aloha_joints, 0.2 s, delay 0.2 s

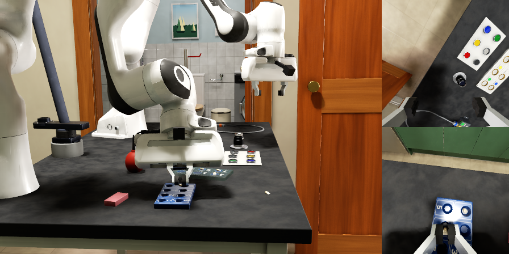R joints 8 21 3 142 -76 41 -28, 497 -338 49, 20 -60 -78, -95 -32 0, 7. L joints -32 23 47 120 -16 44 -202, 625 215 188, 0 -10 -100, -72 -69 7, 80. Camera 797 -1232 334, -29 94 -18, 96 29 -2
[-0.554, 0.402, 0.812, 2.095, -0.280, 0.760, -3.526, 1.00, 0.148, 0.362, 0.049, 2.472, -1.327, 0.716, -0.485, 0.08]

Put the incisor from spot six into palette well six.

[-0.555, 0.403, 0.812, 2.095, -0.279, 0.760, -3.526, 1.00, 0.148, 0.368, 0.048, 2.467, -1.325, 0.716, -0.479, 0.10]
